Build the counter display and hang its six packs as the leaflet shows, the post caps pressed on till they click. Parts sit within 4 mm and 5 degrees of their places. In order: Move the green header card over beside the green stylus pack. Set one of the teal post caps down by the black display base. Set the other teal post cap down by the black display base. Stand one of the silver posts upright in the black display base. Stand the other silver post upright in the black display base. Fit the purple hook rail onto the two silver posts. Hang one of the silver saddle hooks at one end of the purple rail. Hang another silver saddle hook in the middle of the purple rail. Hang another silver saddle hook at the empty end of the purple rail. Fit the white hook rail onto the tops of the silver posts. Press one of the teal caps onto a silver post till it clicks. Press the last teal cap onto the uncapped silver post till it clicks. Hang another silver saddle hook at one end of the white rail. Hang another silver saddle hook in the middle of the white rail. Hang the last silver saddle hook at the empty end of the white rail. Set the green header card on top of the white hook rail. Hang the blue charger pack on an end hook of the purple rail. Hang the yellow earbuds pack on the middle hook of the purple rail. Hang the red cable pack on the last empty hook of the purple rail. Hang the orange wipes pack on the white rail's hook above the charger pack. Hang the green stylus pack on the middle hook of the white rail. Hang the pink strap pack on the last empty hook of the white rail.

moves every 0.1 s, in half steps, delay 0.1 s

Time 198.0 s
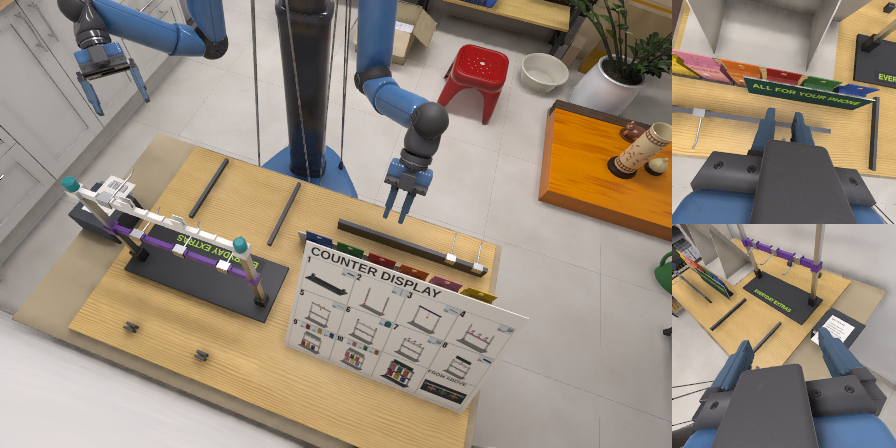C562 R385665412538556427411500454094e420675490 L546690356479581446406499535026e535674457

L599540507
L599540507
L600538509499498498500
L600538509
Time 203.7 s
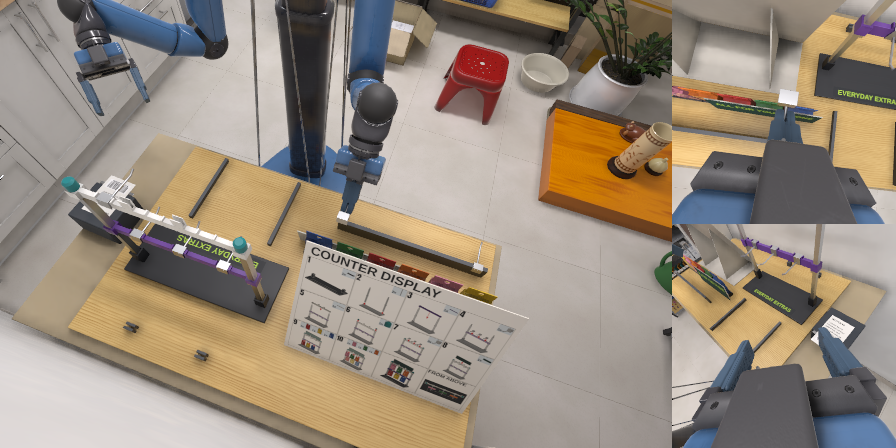C562 R385665412538556427411500454094e420675490 L513675352481581445406501534003e528673450

L432468500
L417462496
L407458493
L406458490
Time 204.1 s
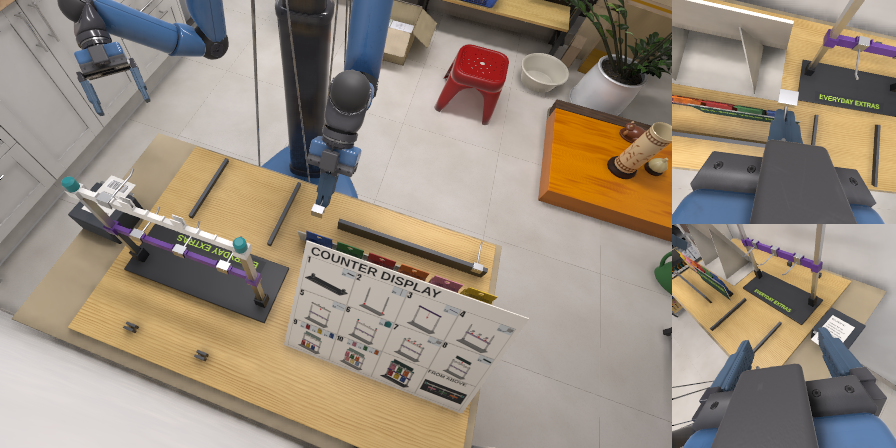C562 R385664412538556427411500454094e420675490 L499668352481581445406501534003e523671445

L407458487501500502500
L406458485
L408458483
L408460478
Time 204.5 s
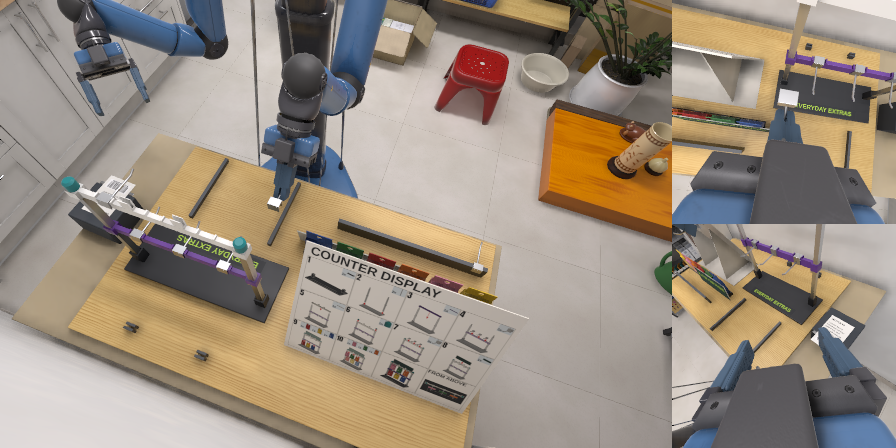C562 R385665412538556427411500454094e420675490 L478659350480581445406500534003e513666435

L409460474
L408458472
L409458469
L409460469
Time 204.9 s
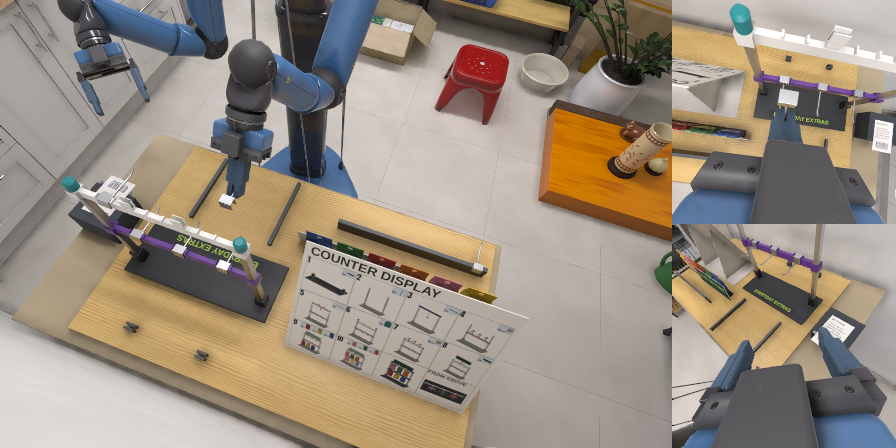C562 R385665412538556427411500454094e420675490 L457650344480581445406500534003e500657426

L413462468501500502500
L418464471
L433476476
L450492483
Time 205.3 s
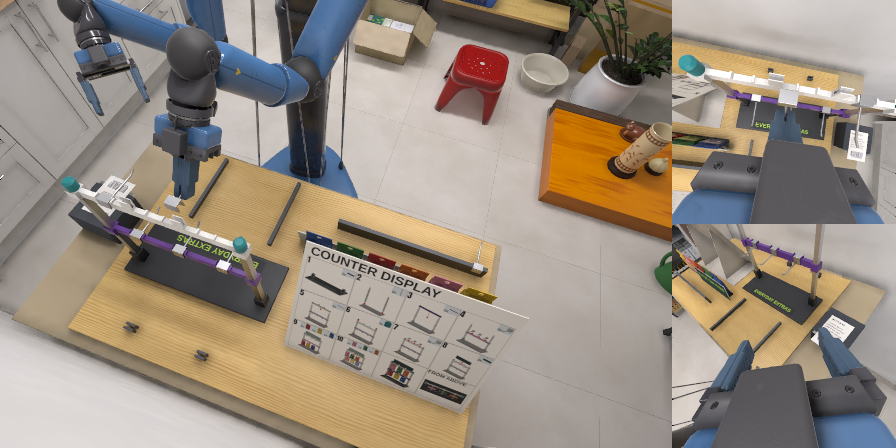C562 R385665412538556427411500454094e420675490 L437642338480582446406500534003e487644419

L473508488
L492518494
L500514500
hold
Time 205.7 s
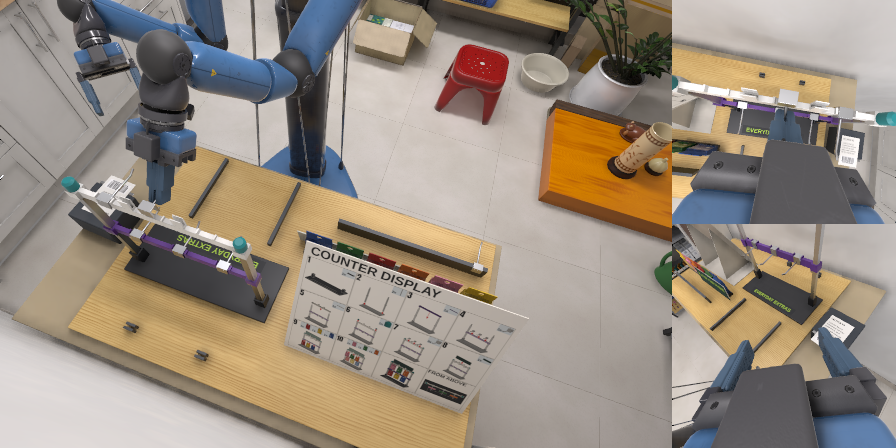C562 R385665412538556427411500454094e420675490 L430643335480581446406500534003e484641418

hold
L500500500
hold
hold
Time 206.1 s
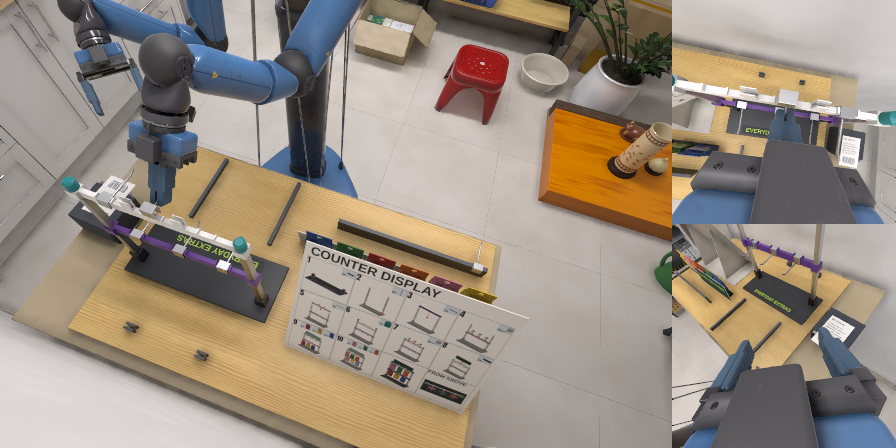C562 R385665412538556427411500454094e420675490 L430643335480581446406499534003e484641418

hold
L503502501
L503506501499502498500
L502508499
L500510500
L500510500502500499500
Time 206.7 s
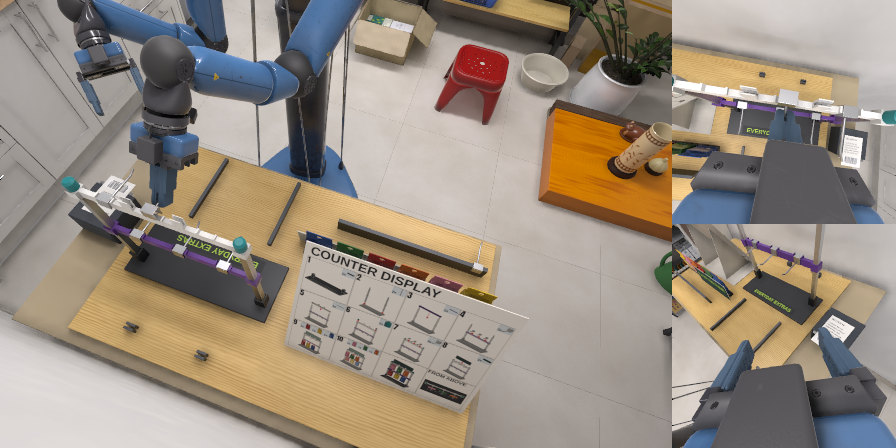C562 R385665412538556427411500454094e420675490 L430644335480581445406500535003e484642418

L501510502
L500510500
L500510500
L500508500
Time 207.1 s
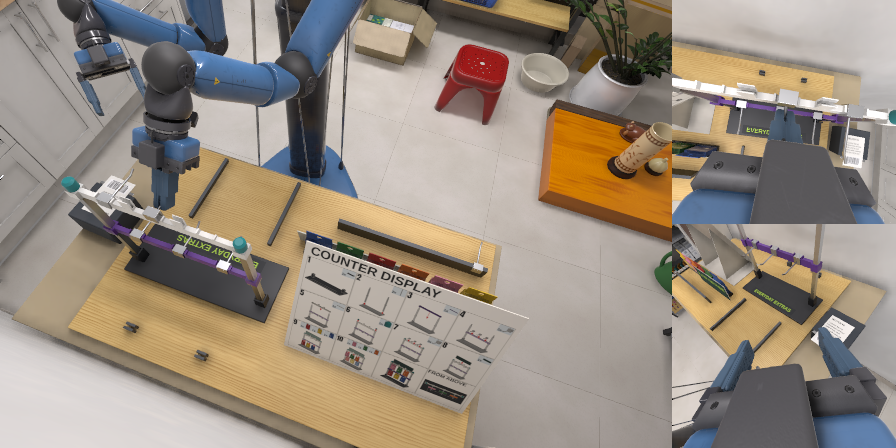C562 R385665412538556427411500454094e420675490 L430647335480582446406500535003e485642419

L501508502
L501508502
L500508500
L500506500
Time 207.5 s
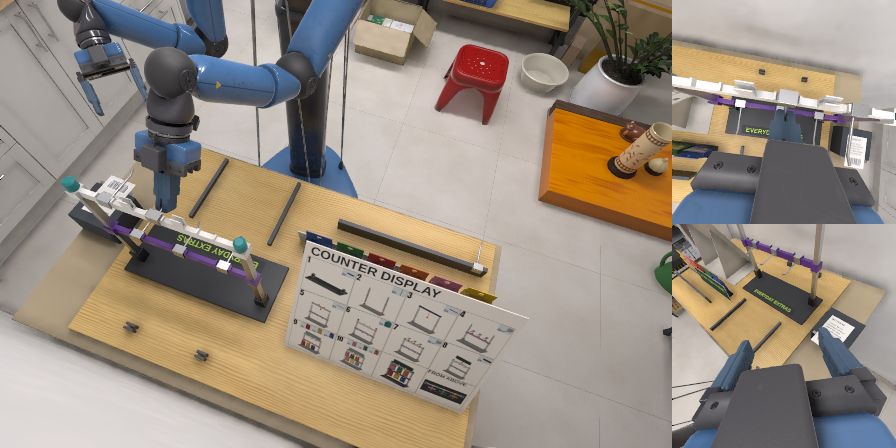C562 R385665412538556427411500454094e420675490 L430649335480582446406500535003e485643419

L500504500
L500504500
hold
hold
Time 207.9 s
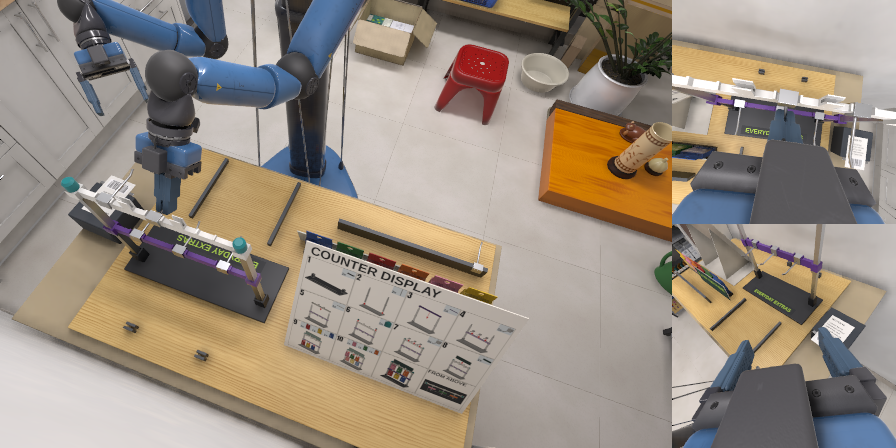C562 R385665412538556427411500454094e420675490 L430650335480582446406500535003e485644419

hold
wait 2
L500502500500500500517
hold
hold
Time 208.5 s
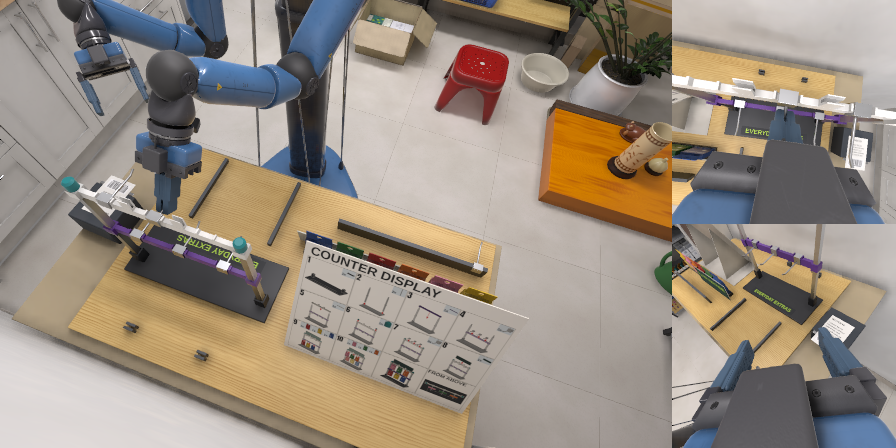C562 R385665412538556427411500454094e420675490 L430650335480581445406500535003e485644420

hold
hold
hold
L502492506
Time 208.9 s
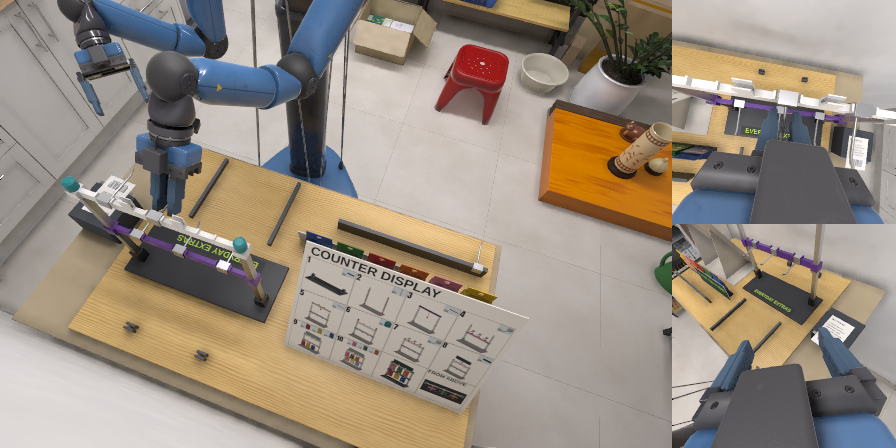C562 R385665412538556427411500454094e420675490 L430651335480582446406500535020e485644420

L504480511
L509468520
L511458528
L522464528500500500506
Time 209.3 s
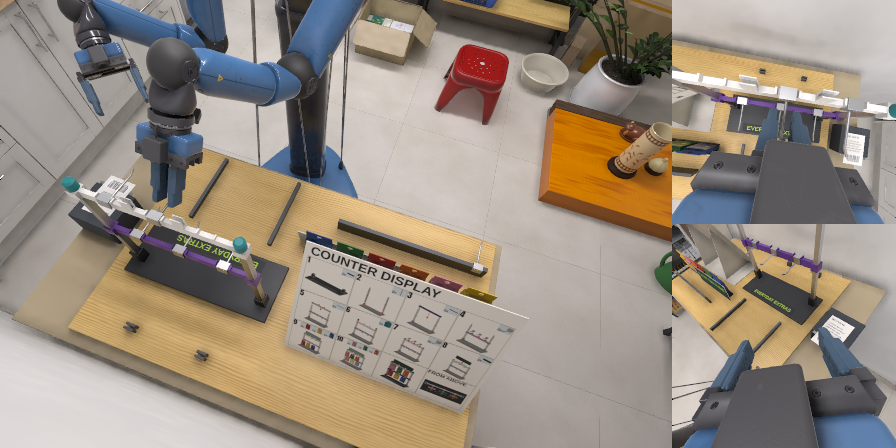C562 R385665412538556427411500454094e420675490 L432645338480582446406500535020e485644420

L541478520
L563498512
L585514507
L597526505
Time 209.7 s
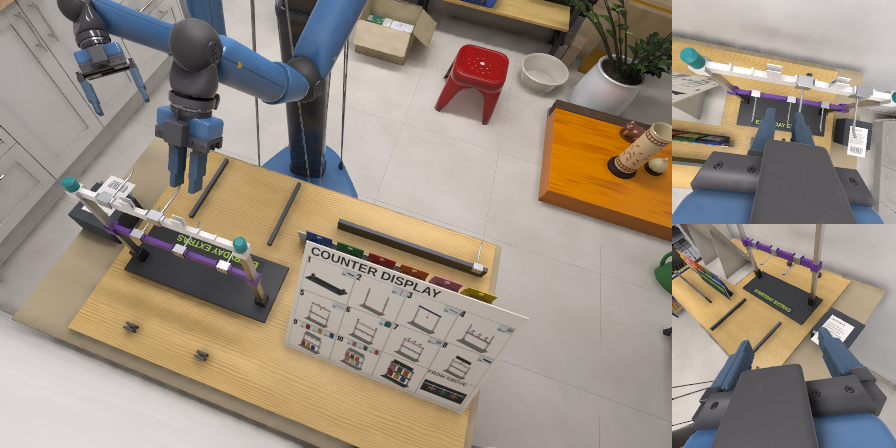C562 R385665412538556427411500454094e420675490 L442642342480581446406500535026e489647421

L599530505
L599532507
L598534509
L597536507
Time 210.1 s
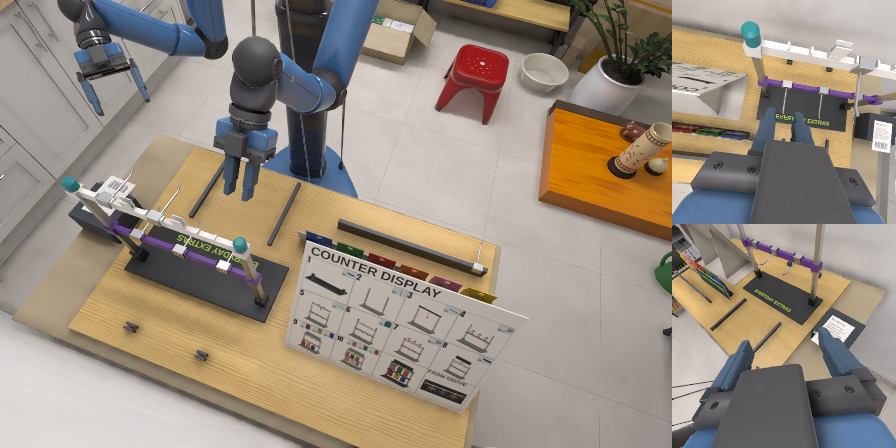C562 R385664412538556427411500454094e420675490 L465649343480581446406500535026e502656424

L597538507
L597538507
L597538507
L597538507
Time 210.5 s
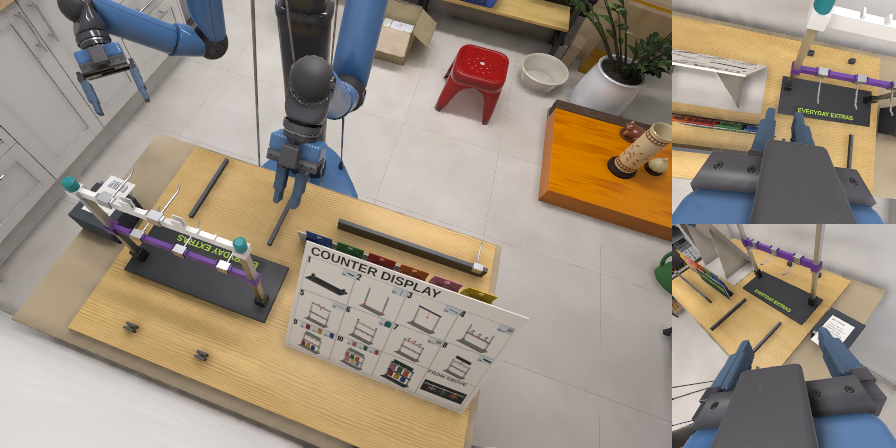C562 R385665412538556427411500454094e420675490 L486657344480581446406500535026e514664431

L596538508499498498500
L596538510
L596536510
L597538507
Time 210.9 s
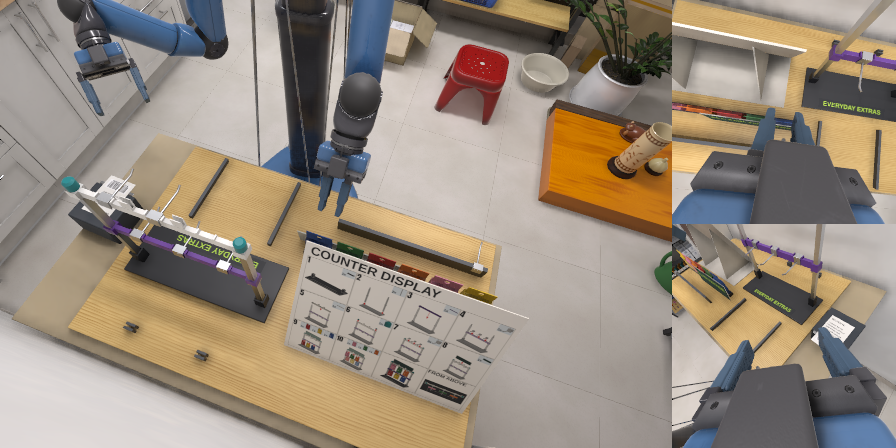C562 R385665412538556427411500454094e420675490 L508666346481581445406501535026e525669438

L597538507
L598540509
L596538508
L596540508
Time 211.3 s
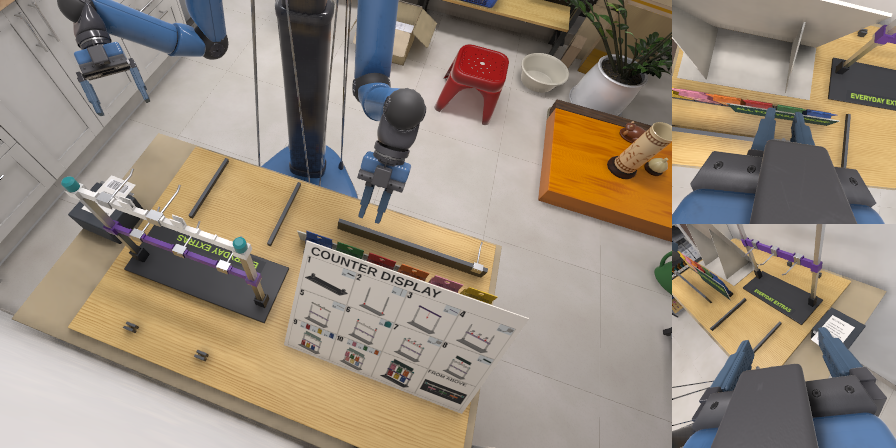C562 R385664412538556427411500454094e420675490 L529675347480581445406501535026e532671445

L597538507
L596540510
L596540508
L596540508500498500500
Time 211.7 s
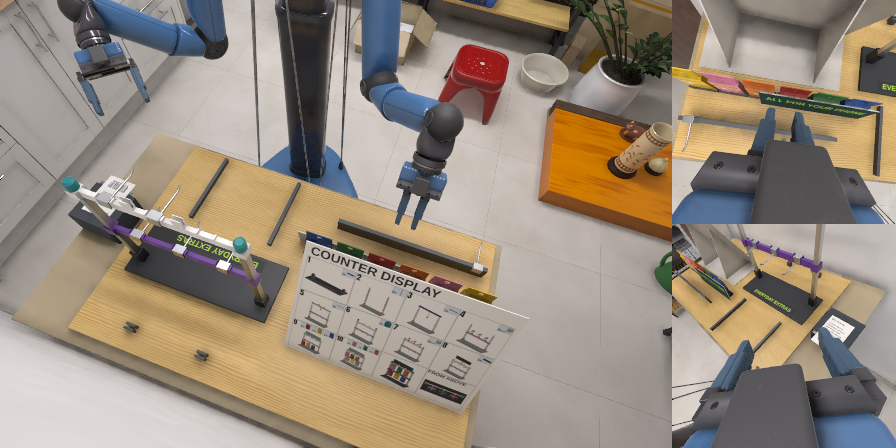C562 R385664412538556427411500454094e420675490 L551684349480581445406501535026e537671448

L597538507
L596538510
L596538508
L596540508
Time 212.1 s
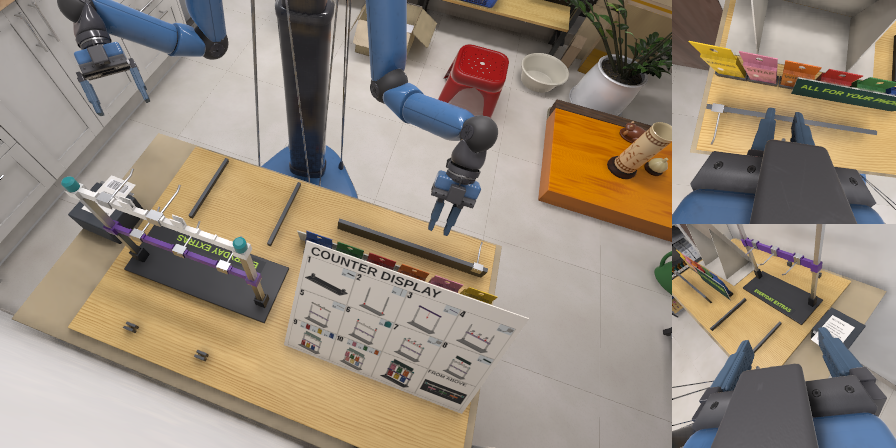C562 R385664412538556427411500454094e420675490 L572692350480581445406500534026e544670447

L596540508
L596540510499498498500
L596538510
L583540504
